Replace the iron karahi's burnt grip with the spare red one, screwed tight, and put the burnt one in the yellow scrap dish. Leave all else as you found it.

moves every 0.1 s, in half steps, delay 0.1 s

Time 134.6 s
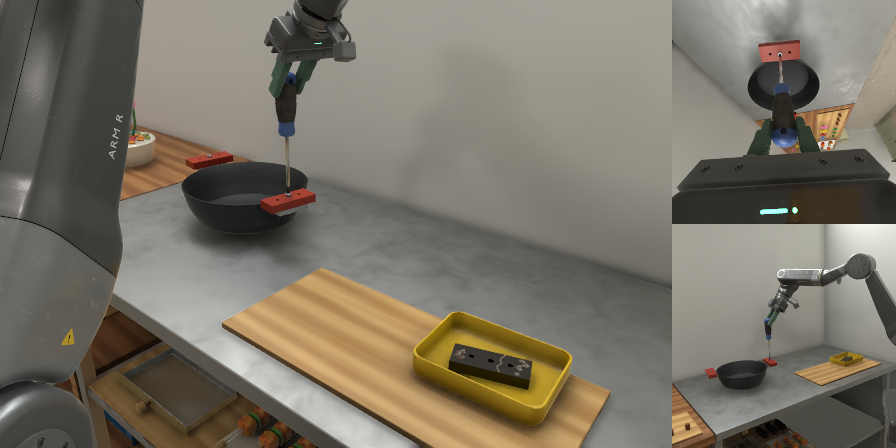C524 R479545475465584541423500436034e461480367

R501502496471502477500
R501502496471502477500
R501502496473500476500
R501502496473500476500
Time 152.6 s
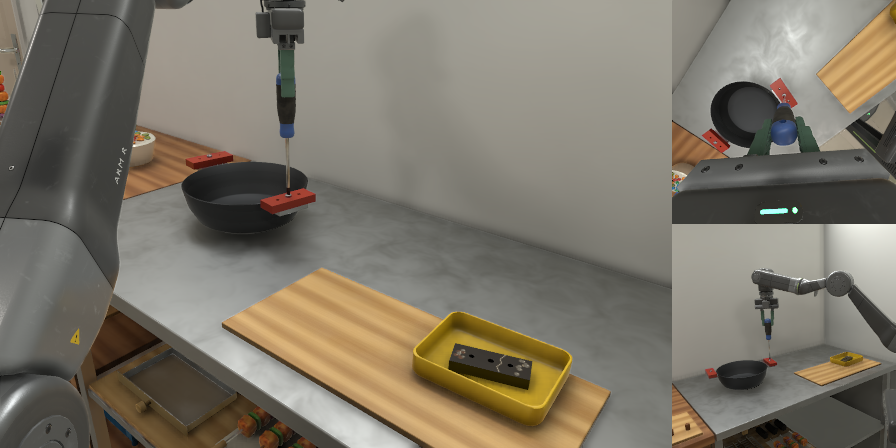C524 R480546475500600500514500401033e453496386

R499502496500606500500
R499502496500606500500
R499502496500606500500
R499502496500608500500
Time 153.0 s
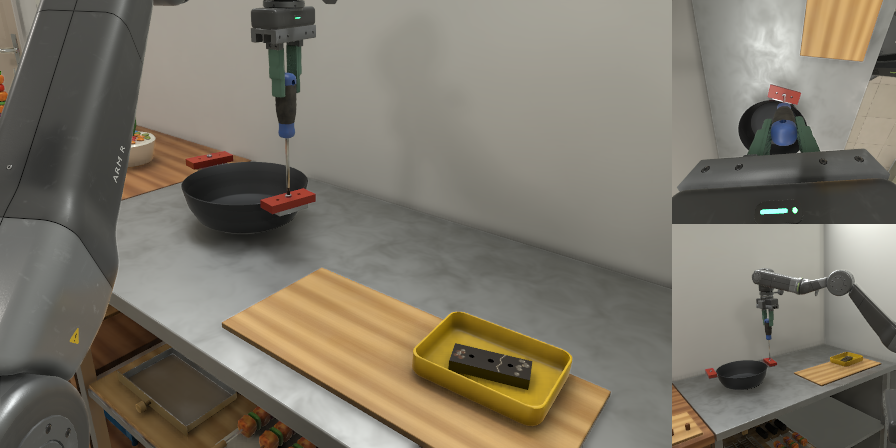C524 R480546474500600500442501418033e453495386

R500502498500608500500
R500502498500608500500
R500502498500608500500
R499502496500608500500
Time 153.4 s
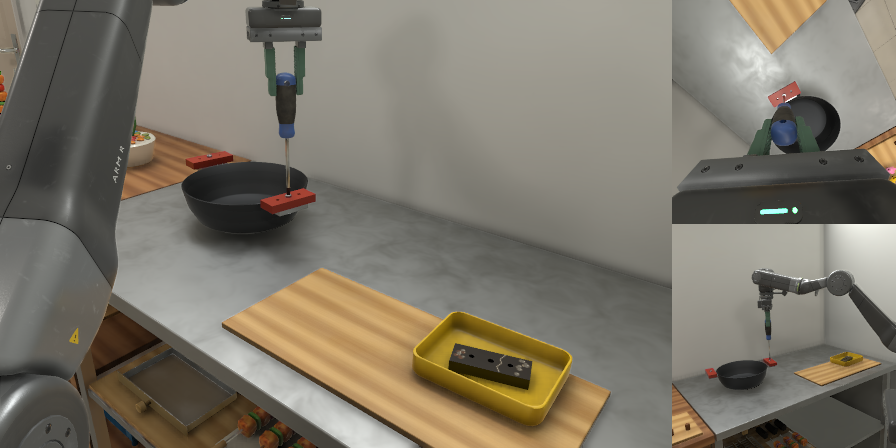C524 R480546474500600500401500483033e453495386

R499502496500608500500
R500502498500608500500
R500502498500608500500
R500502498500606500500
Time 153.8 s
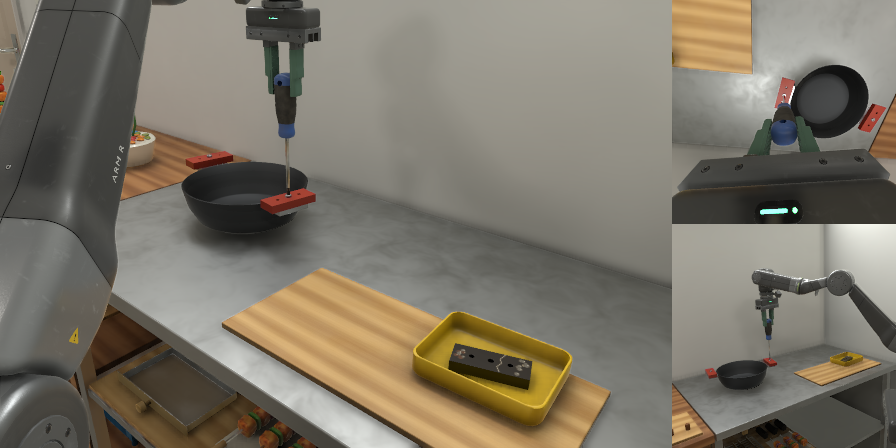C524 R479546474500600500418500558033e453495385

R500502498500606500500
R500500498500600500500
R500494498500566500500
R502488498500518500500
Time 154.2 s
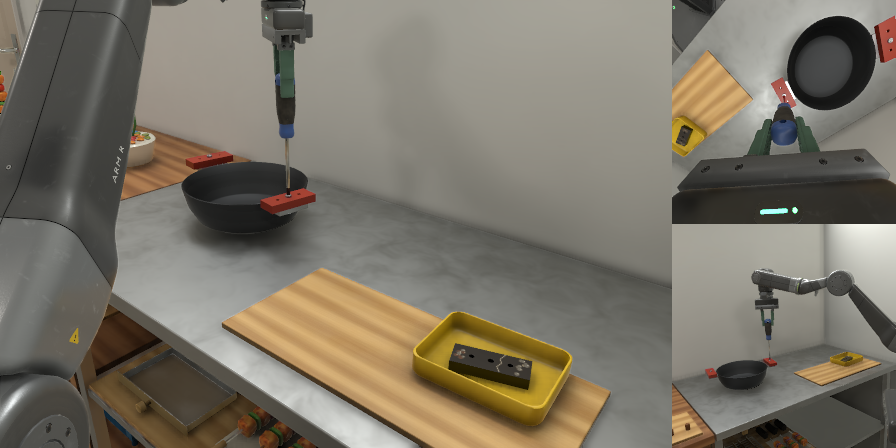C524 R479546474500600500477500597033e453495386

R501488496500462500500
R501494496500418500500
R501496496500398500500
R501498496500394500500
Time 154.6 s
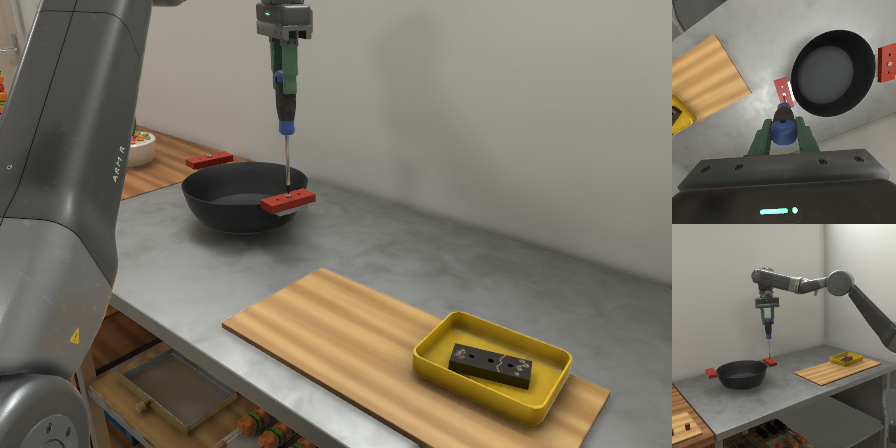C524 R479544474500600500445500583033e453495386

R501498496500394500500
R502498498500394500500
R502498498500394500500
R502500498500400500500
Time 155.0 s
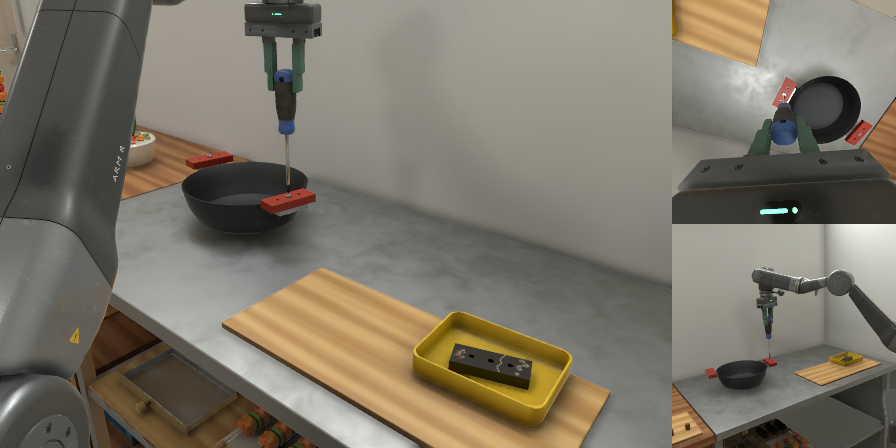C524 R480544474500600500402500520033e453495385

R502506498500436500500
R502510498500476500500
R500508498
hold
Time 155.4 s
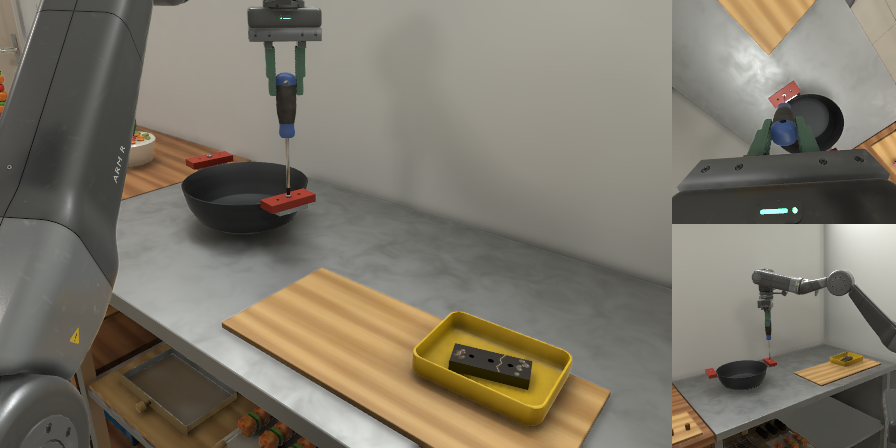C524 R480546474500600500402500482033e453495386

hold
R500502498500544500500
R500502498500588500500
R500502498500606500500
R500502498500600500500
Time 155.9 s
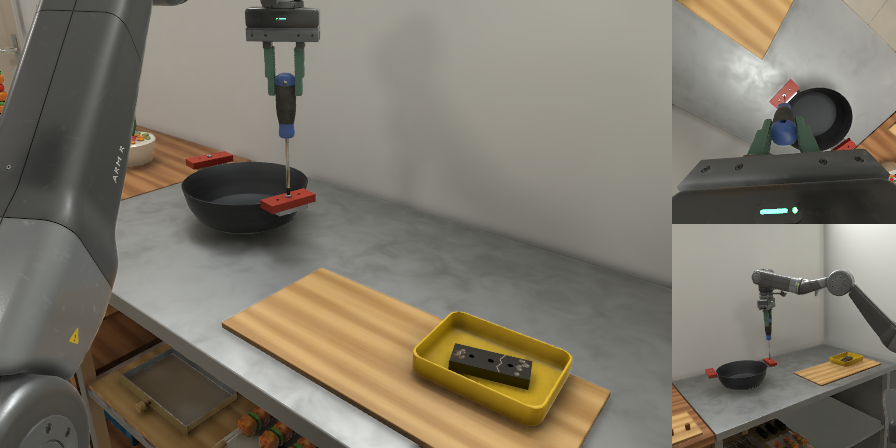C524 R480546474500600500401500512033e453495386

R500502498500564500500
hold
R502502498500506500500
hold
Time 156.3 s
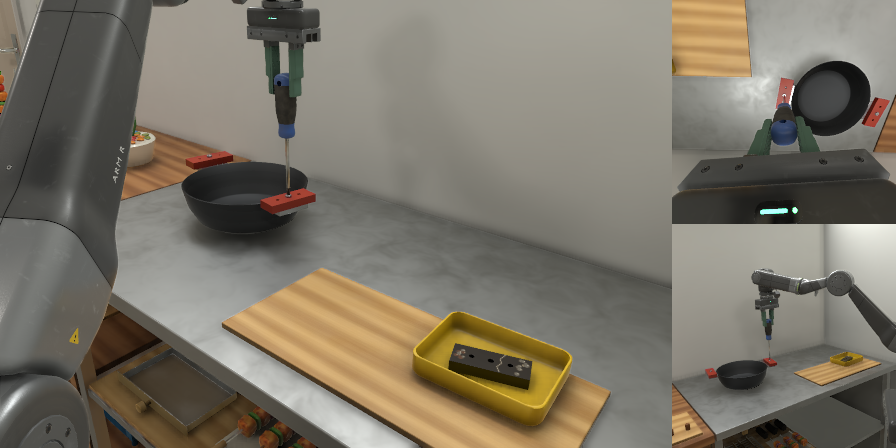C524 R479546474500600500417500556033e453495386

hold
R502502498500534500500
R500502498500560500500
R500502498500548500500
